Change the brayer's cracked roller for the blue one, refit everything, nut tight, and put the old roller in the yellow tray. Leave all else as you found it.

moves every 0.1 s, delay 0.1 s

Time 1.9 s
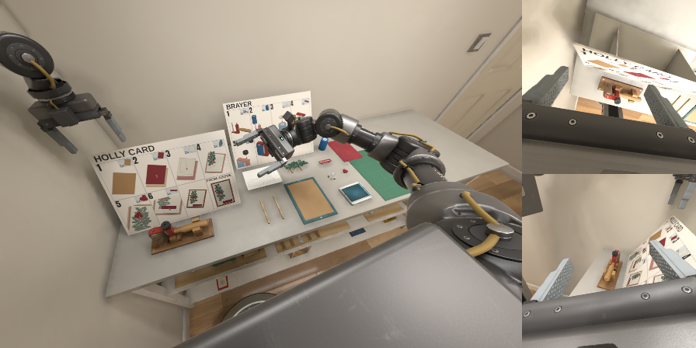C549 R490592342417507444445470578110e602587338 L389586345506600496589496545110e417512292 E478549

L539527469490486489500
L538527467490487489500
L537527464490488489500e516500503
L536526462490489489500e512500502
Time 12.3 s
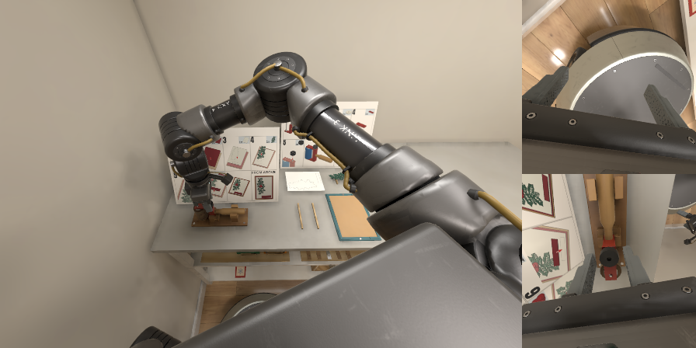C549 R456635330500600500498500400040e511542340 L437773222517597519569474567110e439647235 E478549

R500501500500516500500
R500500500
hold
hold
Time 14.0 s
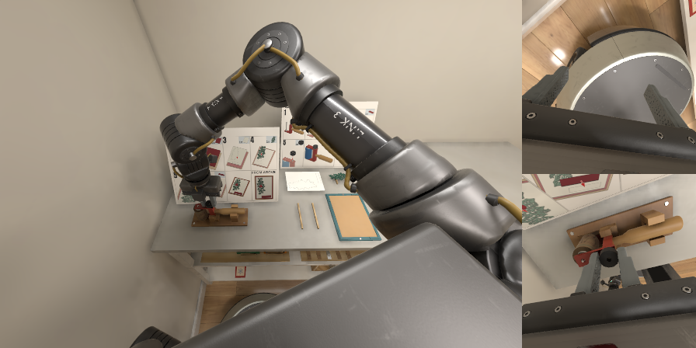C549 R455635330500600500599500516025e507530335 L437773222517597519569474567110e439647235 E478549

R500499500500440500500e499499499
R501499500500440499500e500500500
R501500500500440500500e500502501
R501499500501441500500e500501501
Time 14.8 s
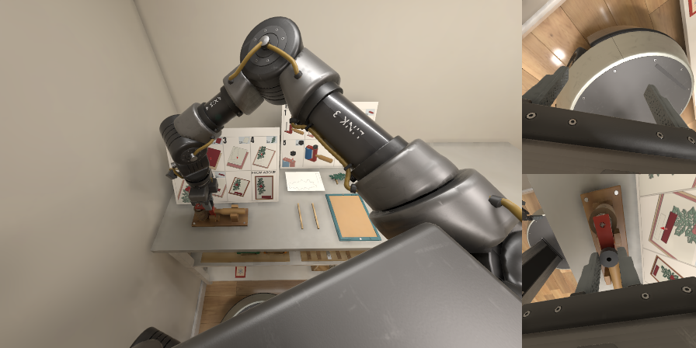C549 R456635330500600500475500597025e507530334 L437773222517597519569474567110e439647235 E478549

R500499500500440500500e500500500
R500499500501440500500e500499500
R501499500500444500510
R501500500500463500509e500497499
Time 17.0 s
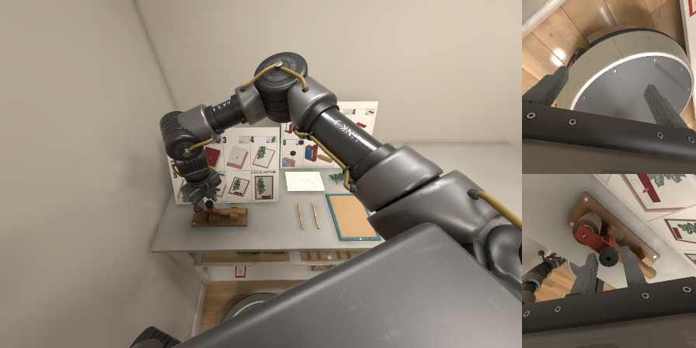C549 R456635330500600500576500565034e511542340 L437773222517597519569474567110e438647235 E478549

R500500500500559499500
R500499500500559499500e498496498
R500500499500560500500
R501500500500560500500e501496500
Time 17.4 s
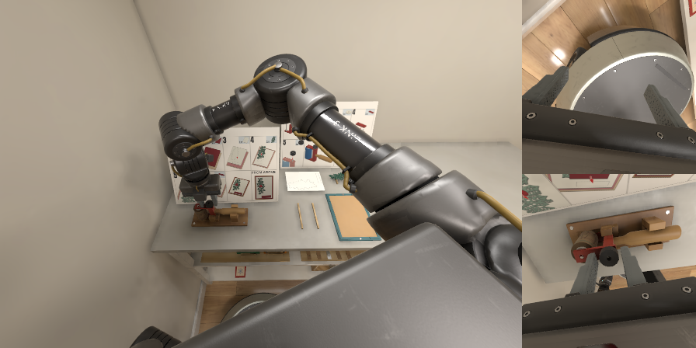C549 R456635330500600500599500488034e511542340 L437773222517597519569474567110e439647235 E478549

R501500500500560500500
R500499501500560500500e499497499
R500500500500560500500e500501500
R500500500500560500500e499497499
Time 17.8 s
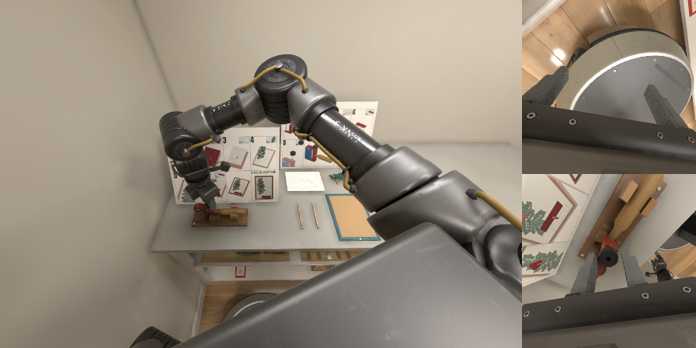C549 R456635330500600500557500418034e511542340 L437773222517597519569474567110e439647235 E478549

R500500499500560500500e501502501
R500500500500556500486e499497499
R500500500500537500500
R500500500500512500500
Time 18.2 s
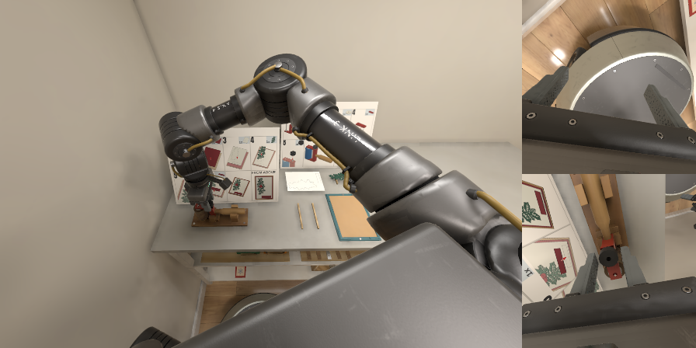C549 R456635330500600500482500402032e511541340 L437773222517597519569474567110e438647235 E478549

R500500500500480500500e499493498
R500500500500455500500
R500500500500443500492
R500500500500440500500e496485494
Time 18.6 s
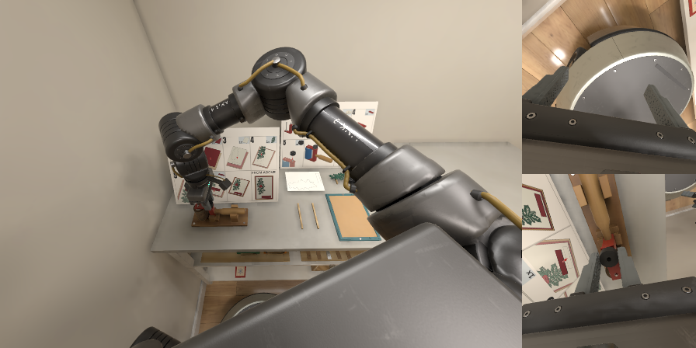C549 R456635330500600500516500401026e510538339 L437773222517597519569474567110e438647235 E478549

R500500499500440500500
R500500499500441499500
R500499499500440499500e493485491
R500499500500440499500
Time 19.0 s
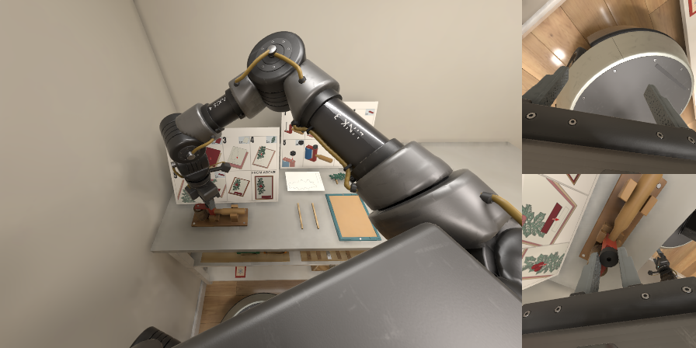C549 R455635330500600500584500445026e508532336 L437773222517597519569474567110e438647235 E478549

R501499500500440500500e497491495
R501500500500440500500e499496498
R501500500500440500500e500499500
R500499500500440500500e500500500
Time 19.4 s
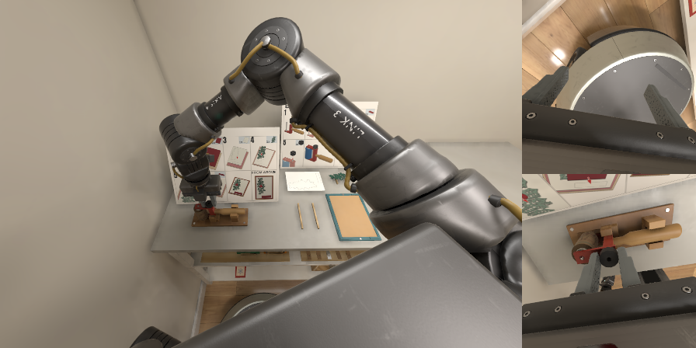C549 R456635330500600500597500526026e507529334 L437773222517597519569474567110e439647235 E478549

R500499500500441500500e500500500
R501499500500441500500e499499499
R501499500500440500500e499497498
R501499500501440500500e500500500
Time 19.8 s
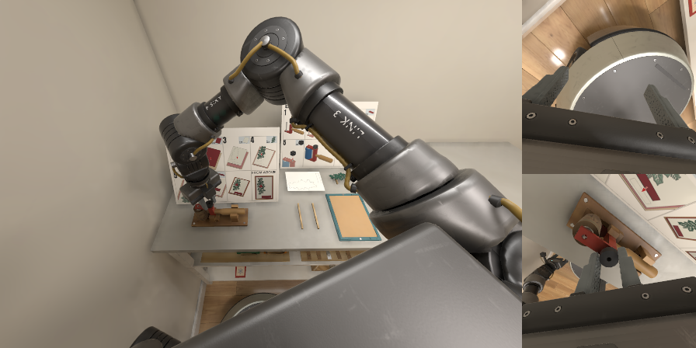C549 R456635330500600500546500589026e507529334 L438773222517597519569474567110e439647235 E478549

R501499500501439500500e500500500
R501499501500440500500e500500500
R501500501500440500500e500500500
R501500501500441500500e499499499
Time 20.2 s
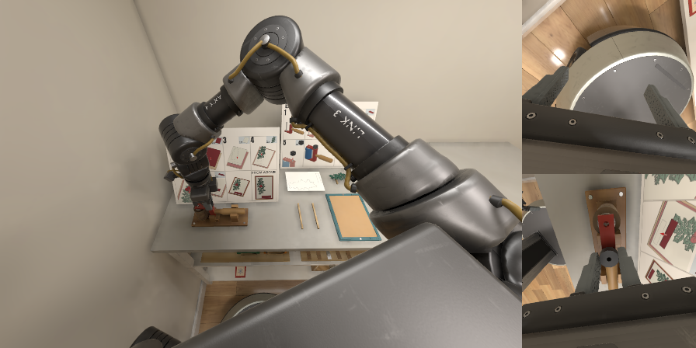C549 R456635330500600499464500593026e507529334 L437773222517597519569474567110e439647235 E478549

R500500500501440500500e499501500
R500500500501444500510
R500500500500463500508
R501499501500484500500
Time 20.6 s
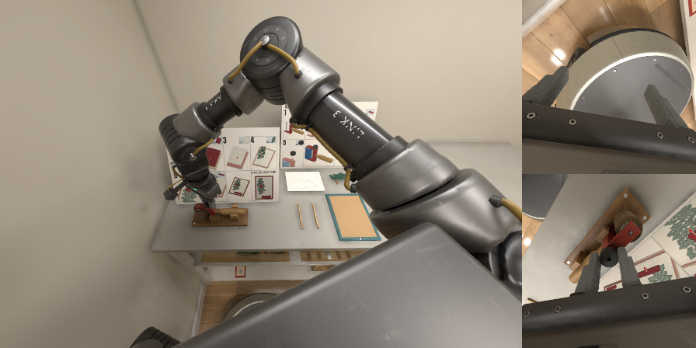C549 R455635330500600500409500541026e506528333 L437773222517597520569474567110e438647235 E478549

hold
R500500500
hold
hold
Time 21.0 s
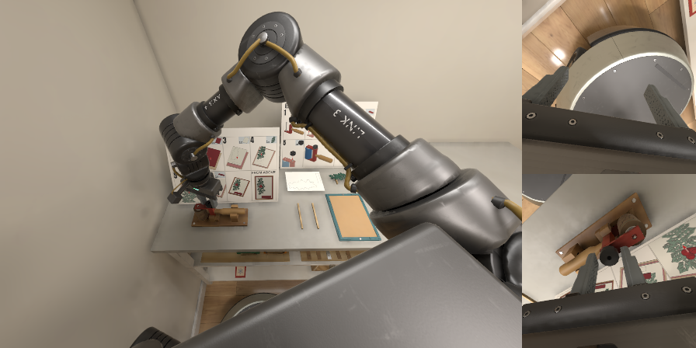C549 R456635330500600500406500535034e506528333 L437773222517597519569474567110e438647235 E478549

hold
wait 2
R500500500500523500500
R500500500500546500500
R500500500500558500500
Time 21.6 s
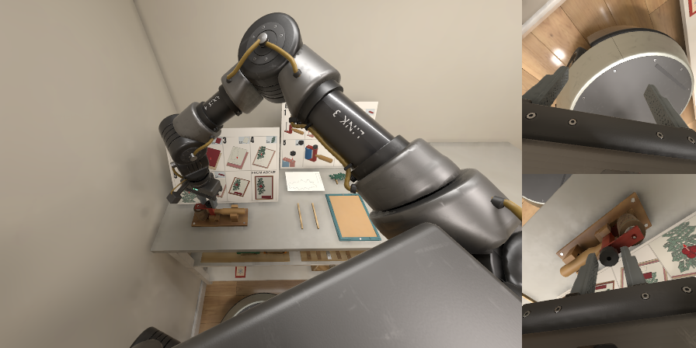C549 R456635330500600500415500553034e507530335 L437773222517597520569474567110e439647235 E478549

R501500500500559500500
R501500500500560500500
R500500500500560500500
R499500500500560500500
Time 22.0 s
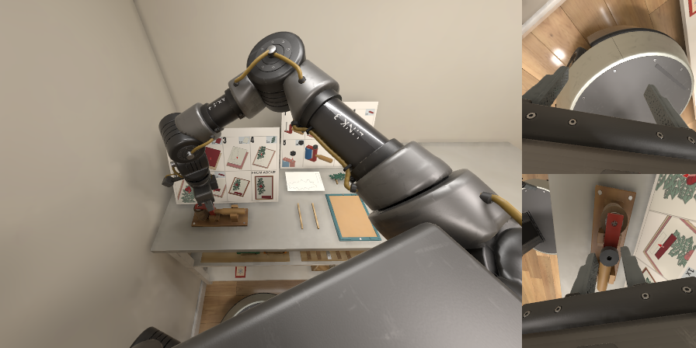C549 R456635330500600500482500598034e510537338 L437773222517597519569474567110e438647235 E478549

R500501500500560500500
R500500500500560500500
R500500500500560500500e502510503
R500500499500559500500e500501500
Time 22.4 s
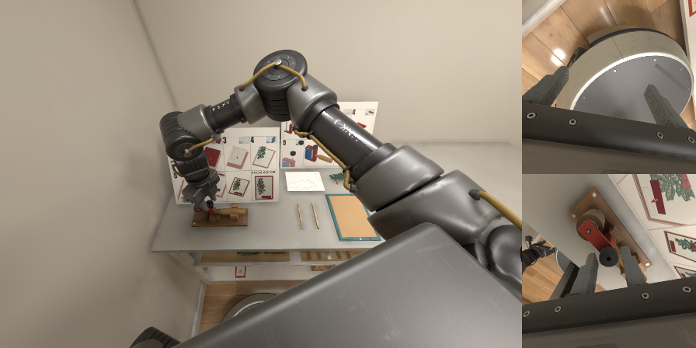C549 R455635330500600500561500579034e511542340 L437773222517597519569474567110e439647235 E478549

R500500500500559500500e500500500
R500500500500560500500e499498499
R500500500500561500500
R501500500500560499500e499498499
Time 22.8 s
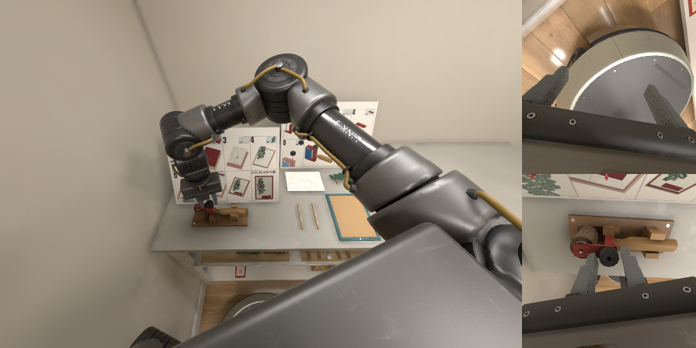C549 R456635330500600500600500508034e511542340 L437773222517597519569474567110e439647235 E478549

R501500500500560500500e500500500
R500500500500559500500e499497499
R500500500500560500500e500500500
R500500500500560500500e499499499
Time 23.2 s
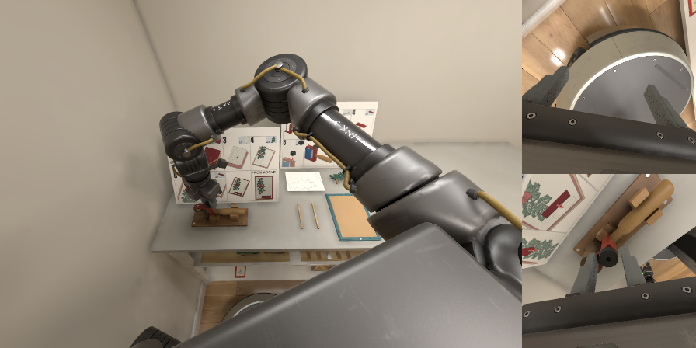C549 R456635330500600500573500432034e511542340 L437774222517597520569474567110e438647235 E478549

R500500500500560500500e500502500
R500500500499560500500e500499500
R500500500499556500486
R500500500500536500500
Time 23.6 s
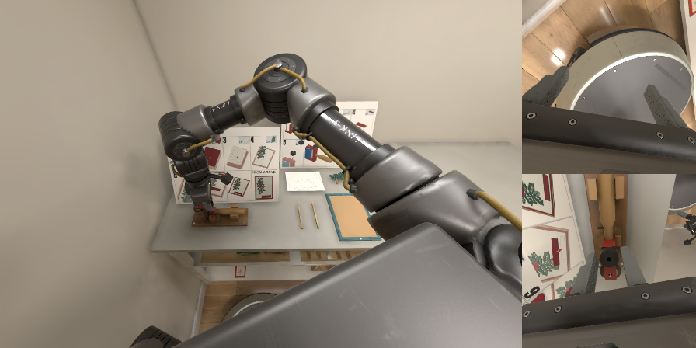C549 R456635330500600500498500400034e511542340 L437773222517597519569474567110e438647235 E478549

R500500500500512500500
R500500500500480500500
R500500500500455500500e497488496
R500500500500442500493
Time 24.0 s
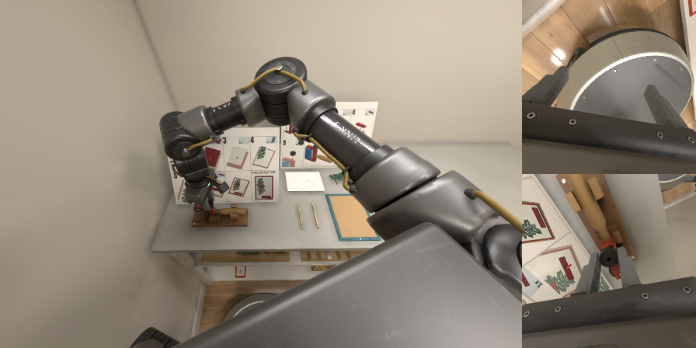C549 R456635330500600500496500400025e511542340 L437774222517597519569474567110e438647235 E478549

R500500500500441500500
R500500500500440500504e496484494
R500500499500441500500
R500500499501440500500
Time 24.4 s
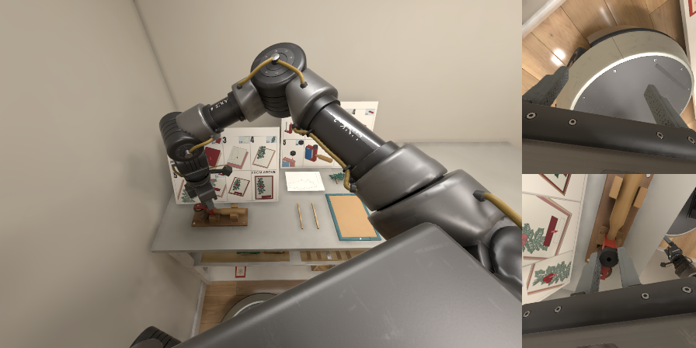C549 R455635330500600499571500429025e509535338 L437773222517597519569474567110e438647235 E478549

R500499499501440500500
R500499500500440500500e494484491
R500499500500440500500
R500499500500441500500e497493496
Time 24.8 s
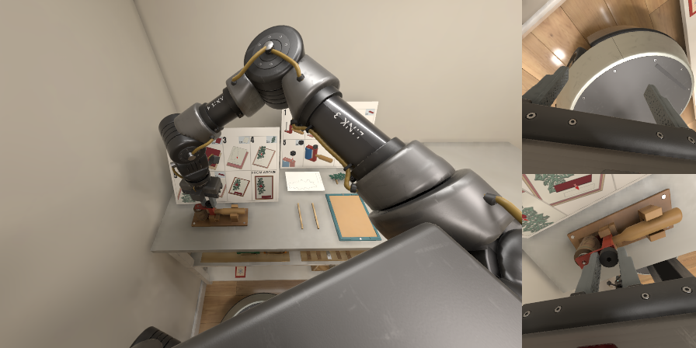C549 R456635330500600500600500505025e507529334 L437773222517597519569474567110e439647235 E478549

R500499500500440500500e500500500
R501499500500440500500e500500500
R501499500500440500500e501501501
R501499500500441500500
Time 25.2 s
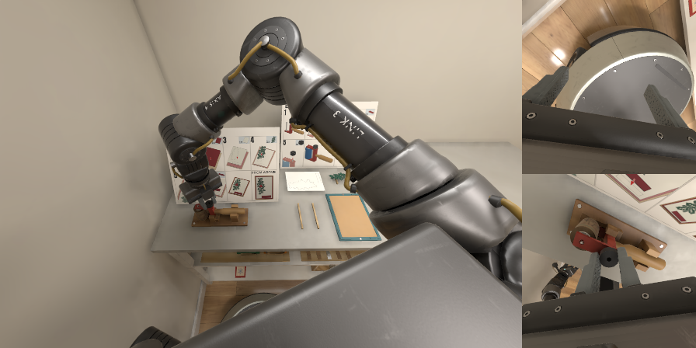C549 R456635330500600500563500578025e507529334 L437773222517597519569474567110e439647235 E478549

R500500500500441500500e500500500
R500500500500440500500e501501501
R500500500500439500500e501501501
R501499501500440500500e501500501
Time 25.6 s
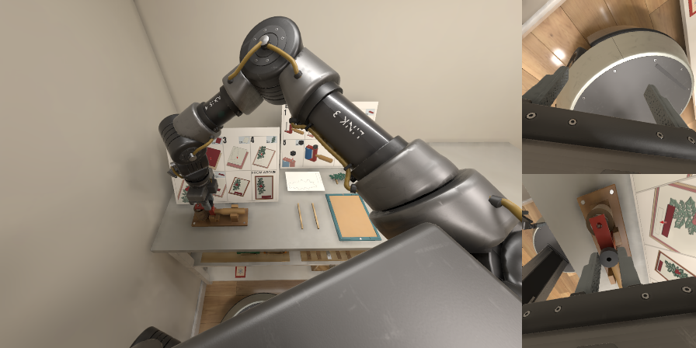C549 R456635330500600500485500599025e507529334 L437773222517597519569474567110e439647235 E478549

R501499501500440500500e501499500
R501499500500441500500e501500501
R500499500500444500510
R500499500500463500509
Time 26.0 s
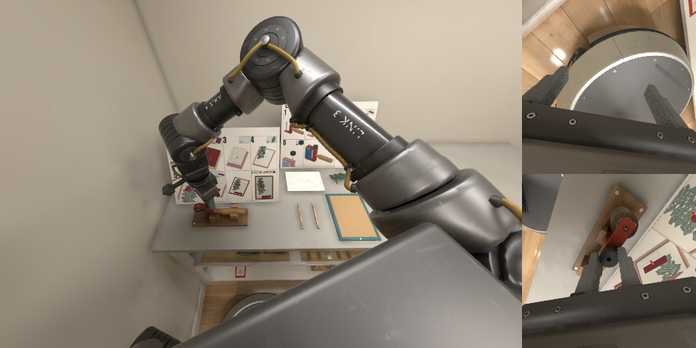C549 R456635330500600500417500555025e507529334 L438773222517597519569474567110e439647235 E478549

R500500500500484500500
hold
hold
hold
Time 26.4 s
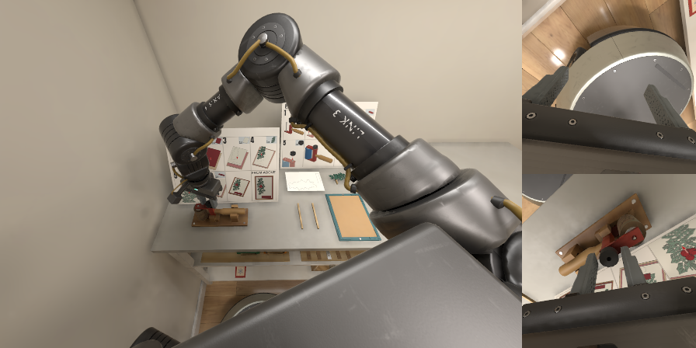C549 R456635330500600500406500534034e506528334 L437774222517597519569474567110e438647235 E478549

hold
hold
hold
R500500500500523500500
R500500500500547500500
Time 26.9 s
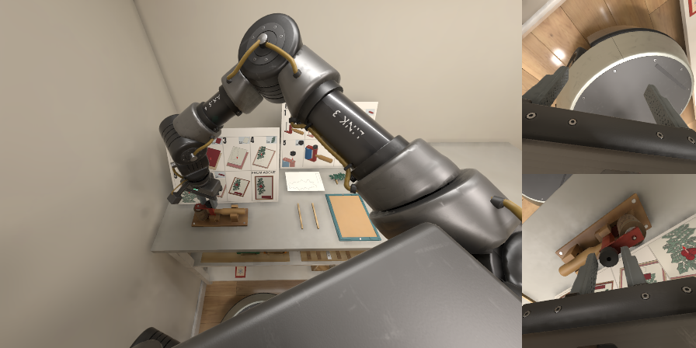C549 R456635330500600500410500543034e507529334 L437774222517597519569474567110e438647235 E478549

R500500500500560500500
R501499500500559500500
R500499500500559500500
R500500500500559500500
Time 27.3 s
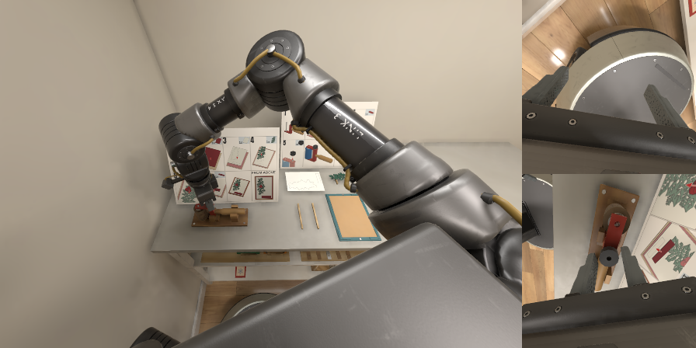C549 R456635330500600500472500596034e509535338 L437774222517597519569474567110e438647235 E478549

R500500500500560500500
R500500500500560500500
R500500500500559500500e501513503
R500500500500560500500e501508502
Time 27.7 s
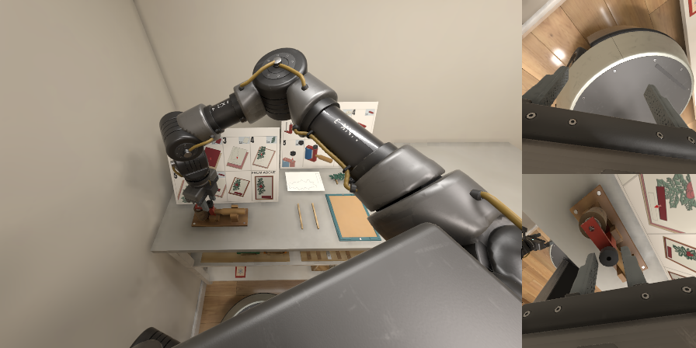C549 R456635330500600500552500586034e511541340 L437774222517597519569474567110e438647235 E478549

R500500499500560500500e500501500
R500500500500560500500
R500500500500560500500e499499499
R501500500500560500500e499498499
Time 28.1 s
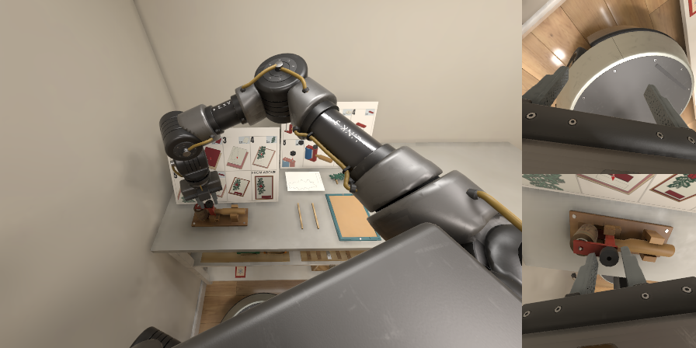C549 R456635330500600500598500518034e511542340 L437773222517597519569474567110e439647235 E478549

R500500500500559500500e499497499
R500500500500559500500e499503500
R500500500500560500500e500500500
R500500500499560500500e500500500
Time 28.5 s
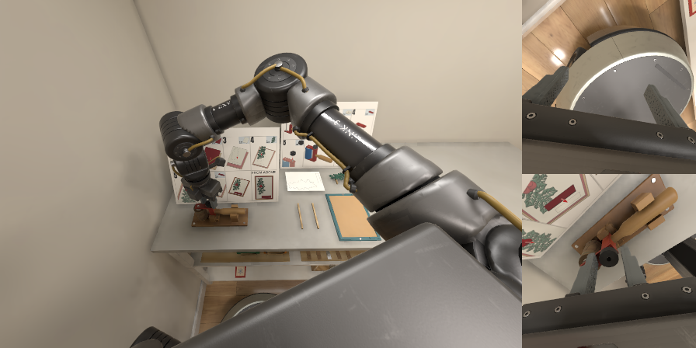C549 R456635330500600500580500440034e511542340 L437773222517597519569474567110e439647235 E478549

R500500500499560500500e499498499
R500500500500560500500e500501500
R500499500500560500500e500500500
R500499500500557500486
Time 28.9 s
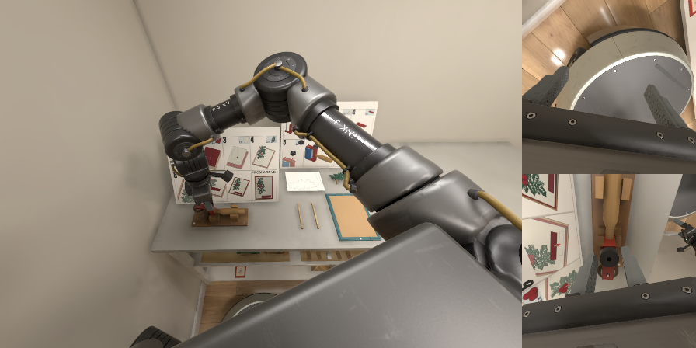C549 R455635330500600500509500400034e511542340 L437773222517597520569474567110e439647235 E478549

R501500500500537500500
R501501499500512500500
R500500500500480500500e499492498
R500500500500455500500
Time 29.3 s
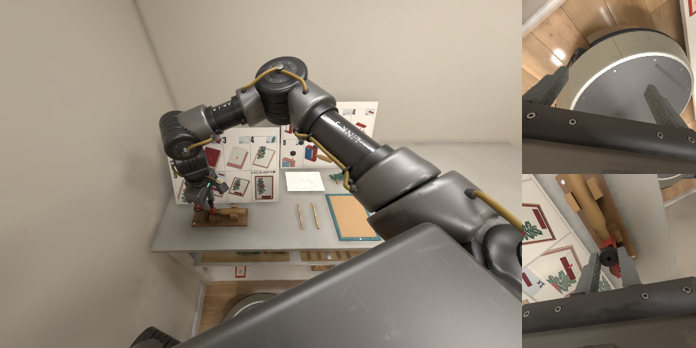C549 R456635330500600500486500401026e511542340 L437773222517597519569474567110e439647235 E478549

R500500500500442500492
R500500500500440500500e495485494
R500500500500441499500
R500500500500440499500
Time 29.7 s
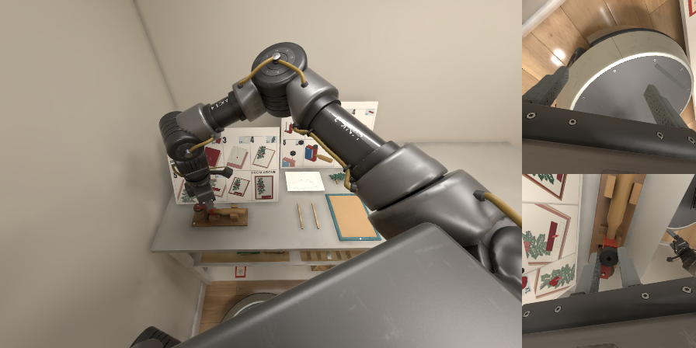C549 R455635330500600500563500422026e510536338 L437773222517597520569474567110e438647235 E478549

R500500500500440500500
R500500500500440500500e495485492
R500500500500440500500
R500500500500440500500
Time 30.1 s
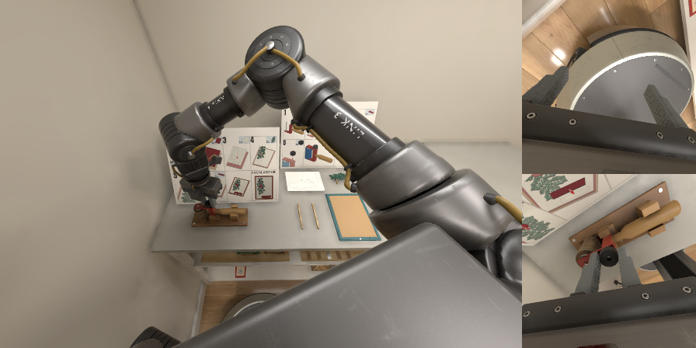C549 R455634330500600500600500495026e508530335 L437773222517597519569474567110e439647235 E478549

R500500500500440500500e497493496
R500500500500440500500e499498499
R500500500500441500500e499499499
R500500500501440500500e500501500
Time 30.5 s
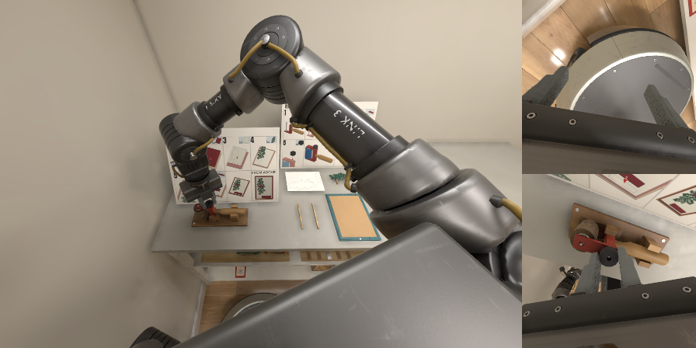C549 R455634330500600499571500570026e507529334 L437773222517597519569474567110e438647235 E478549

R500500500501440500500e500500500
R500500500500440500500e500502501
R500500500500441500500e501501501
R500500500500440500500
